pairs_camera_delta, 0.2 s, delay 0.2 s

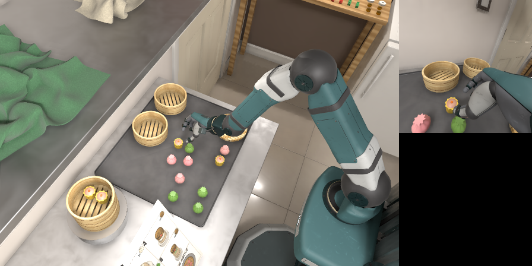R -51 4 1160, -57 59 57, -29 -80 53, 23, tips 15 20 125, 15 73 125, 6 43 74. Base. Camera 1016, 7 -58 -81

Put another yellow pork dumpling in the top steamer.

position x=-26 y=+24 z=+20 rotation rx=+0.2 ry=-1.3 rz=-1.4 grip=-1 thumb thumb_x=+0 thumb_y=+0 thumb_z=+0 index index_x=+0 index_y=-1 index_z=+0 middle middle_x=+0 middle_y=+0 middle_z=+0 | base forward=+0 left=+0 turn_left=+0.0
